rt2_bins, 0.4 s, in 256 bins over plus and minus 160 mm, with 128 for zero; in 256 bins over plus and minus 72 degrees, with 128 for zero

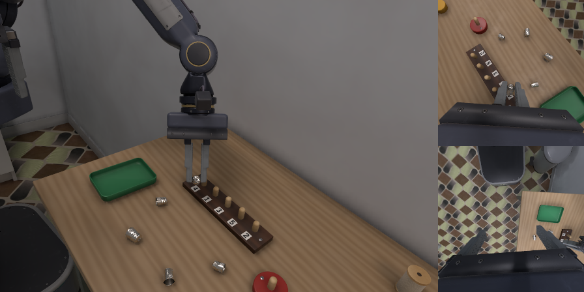R 442 59 242, 0 0 -100, 0 100 0, 110. L 620 324 70, 34 -30 -89, -73 -69 -5, 16. Camera 917 -24 460, -48 67 -57, 76 64 11

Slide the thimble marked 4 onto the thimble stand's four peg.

0 128 128 128 128 128 128 0 122 142 127 106 108 134 226
